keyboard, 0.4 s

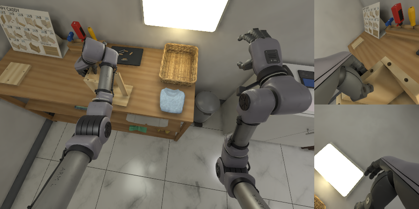R 294 358 362, 4 68 74, -9 -73 68, 68, tips 15 5 124, 24 88 125, 5 89 125, -15 89 122, -37 88 109. L -347 600 462, 1 100 0, 96 -1 -29, 8, tips 15 -34 124, 21 -57 125, 5 -57 125, -12 -56 121, -30 -54 109. Base. Head 0 66. Camera 1609, 0 91 41, 100 0 0

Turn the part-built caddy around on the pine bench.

L> d10 w20 e16 x8 little -1 -1 1
